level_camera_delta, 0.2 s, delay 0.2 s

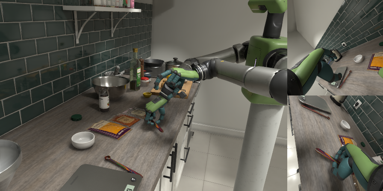R 60 489 939, 0 100 0, -92 0 -40, 2, tips 18 34 106, 18 57 108, 6 45 65, -10 42 58, -22 41 53. L 85 281 817, -59 78 -21, 75 63 21, 54, tips 15 -14 124, 24 -82 126, 6 -85 125, -10 -40 66, -22 -39 59. Camera 515, 1 34 94, 100 -2 0

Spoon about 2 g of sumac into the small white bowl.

R504432549500502498498t501503499i501496498m500500500r500500500l501499501 L515480594496506523478t500491500i500512500m500515500r500500500l500500500
